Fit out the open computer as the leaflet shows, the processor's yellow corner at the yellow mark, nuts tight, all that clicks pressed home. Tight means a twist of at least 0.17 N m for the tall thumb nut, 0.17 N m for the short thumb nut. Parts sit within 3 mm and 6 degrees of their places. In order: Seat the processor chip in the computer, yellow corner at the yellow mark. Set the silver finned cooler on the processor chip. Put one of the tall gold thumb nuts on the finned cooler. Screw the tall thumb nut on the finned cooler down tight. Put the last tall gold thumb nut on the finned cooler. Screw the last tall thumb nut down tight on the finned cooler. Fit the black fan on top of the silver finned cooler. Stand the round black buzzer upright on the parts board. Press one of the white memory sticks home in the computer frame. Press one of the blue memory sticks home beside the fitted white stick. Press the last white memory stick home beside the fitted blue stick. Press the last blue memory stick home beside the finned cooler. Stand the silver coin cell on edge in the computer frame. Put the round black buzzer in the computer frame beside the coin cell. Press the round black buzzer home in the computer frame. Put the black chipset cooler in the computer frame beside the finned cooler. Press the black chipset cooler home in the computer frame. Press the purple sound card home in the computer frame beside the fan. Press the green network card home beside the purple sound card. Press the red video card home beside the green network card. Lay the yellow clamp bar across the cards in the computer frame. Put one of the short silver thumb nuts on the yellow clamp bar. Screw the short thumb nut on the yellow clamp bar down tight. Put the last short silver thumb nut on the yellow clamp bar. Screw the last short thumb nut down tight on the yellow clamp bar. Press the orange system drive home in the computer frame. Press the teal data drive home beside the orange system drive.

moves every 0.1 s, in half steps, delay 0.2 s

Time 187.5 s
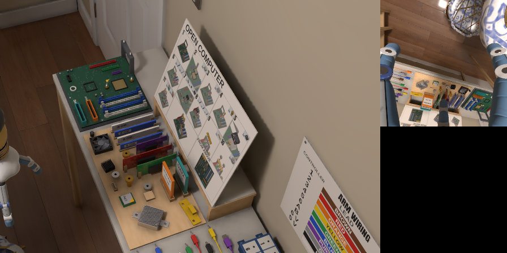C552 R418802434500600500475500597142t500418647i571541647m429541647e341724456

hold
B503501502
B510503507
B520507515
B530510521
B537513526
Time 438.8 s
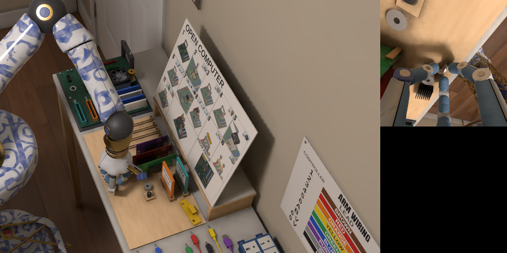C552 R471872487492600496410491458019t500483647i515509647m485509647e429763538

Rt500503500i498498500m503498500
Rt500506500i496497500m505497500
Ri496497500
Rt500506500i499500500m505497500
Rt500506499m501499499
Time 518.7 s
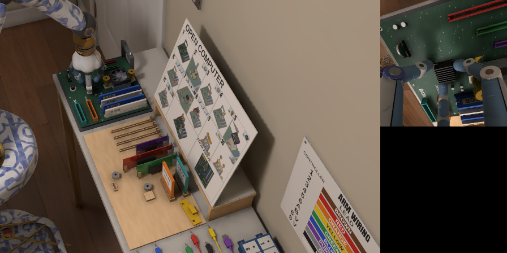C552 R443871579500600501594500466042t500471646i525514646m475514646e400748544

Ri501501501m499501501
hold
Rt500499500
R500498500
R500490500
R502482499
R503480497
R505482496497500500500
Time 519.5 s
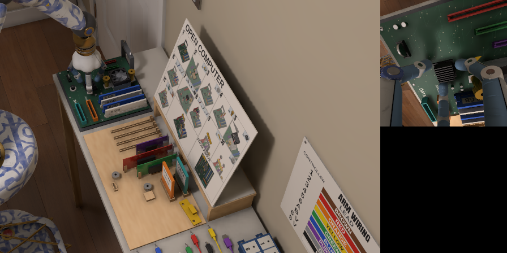C552 R443869579500600501594500466045t500470646i526515647m473515647e399747543

R503488497
hold
hold
Rt500502501i497499500m503498500
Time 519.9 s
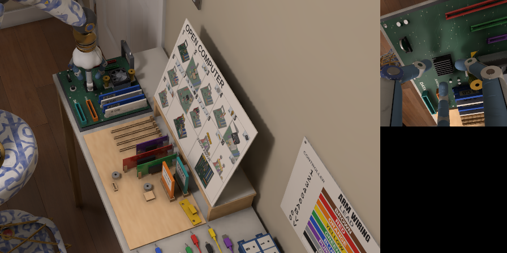C552 R444866579500600500594500466045t500470646i526515647m473515647e398746542

Rt500504501i495498500m505497500
Rt500505500
Rt500506500i495497500m505497500
Rt500506500i495497500m505497500
Rt500505500i495497500m505497500
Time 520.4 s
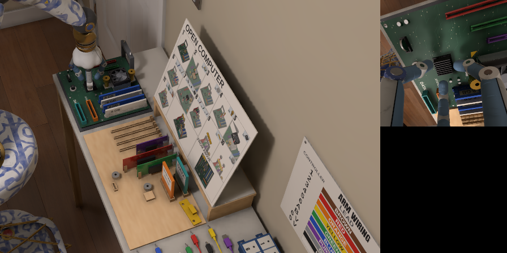C552 R444866579500600500594500466036t500474647i522513647m478513647e398746542

Rt500506500i495497500m505497500
Rt500506500i495497500m505497500
Rt500506500i495497500m505497500
Rt500506500i495497500m505497500
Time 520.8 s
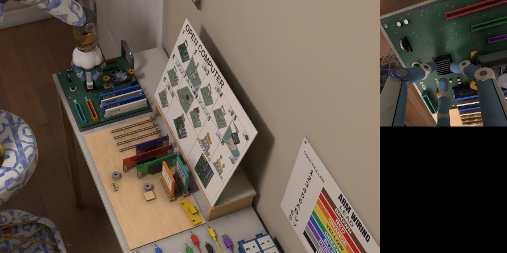C552 R444866579500600500594500466023t500481647i517510647m483509647e398746542

Rt500506500i495497500m505497500
Rt500506500i495497500m506497500
Rt500506499i495497499m506497499
Rt500506499i495497499m506497499
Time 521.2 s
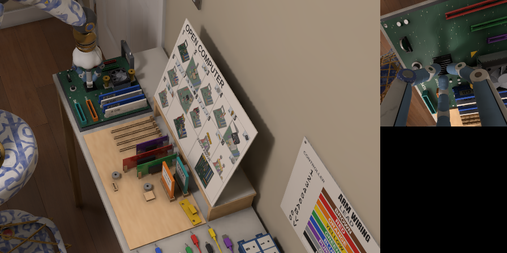C552 R444866579500600500594500466010t500488647i511507647m489506647e398746542

R500500500t500505500i495497500m505497500
R500506500t500501500i499499500m501499500
R500514500t500504498i494497497m506496497
R500518500t500506497i493496496m507496496
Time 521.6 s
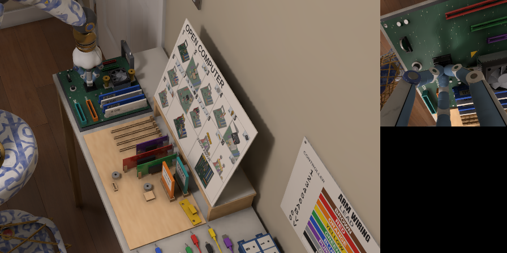C552 R444866579500600500594500466000t500493647i507504648m493504648e398747543

R498524501t500511494i486492492m514492492
R498526501t500523486i472484478m528484478
R498528501t500533474i462478460m539478459
Rt500534473i462478458m539477457
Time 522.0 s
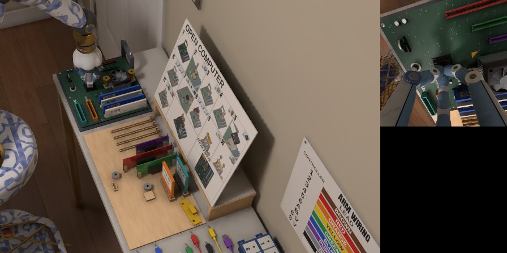C552 R444867578500600500594499466000t500493647i506503647m494504647e399747543

Rt500533474m539477458
Rt500532475m538477459
Ri463478460
R500524503
R500508503
R502488499500498500500
R509450489502488499500
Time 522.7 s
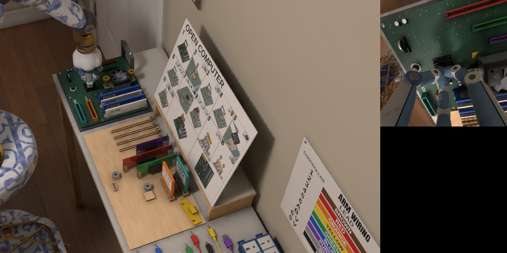C552 R444868578500600500594500466000t500495646i505504646m495503646e399747543

R520418475502474499500m538478459
R545432451500446500500t500523483i471483473m530482472
R567464431498420501500t500505495i490494492m510494492
R578484419498406501500t500491501i506503500m494503500
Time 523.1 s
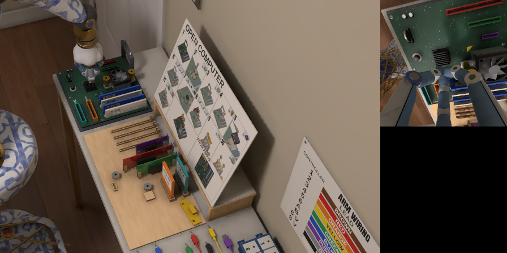C552 R447856575501600501598499480000t500495646i505504646m495504646e399740534

R580492415500402500500t500490501i508504501m492504501
R580496415499402498500m493504501e551500458
R581496417499402498500t500496501e550504460
R578498416499400498500e551506456
